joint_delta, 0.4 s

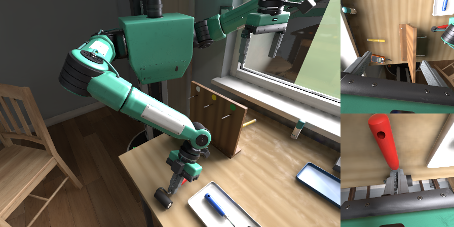R joints 98 13 -127 88 -102 81 -35, 638 -149 19, 22 -51 -83, 92 39 0, 5. L joints 127 41 -102 102 119 -97 60, 529 192 394, 0 0 -100, 0 -100 0, 110. Torso joints 555. Camera 953 -264 585, -76 27 -59, 36 93 -3

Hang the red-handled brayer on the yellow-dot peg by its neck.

R511504504514501503503495 L500500500501500500500500
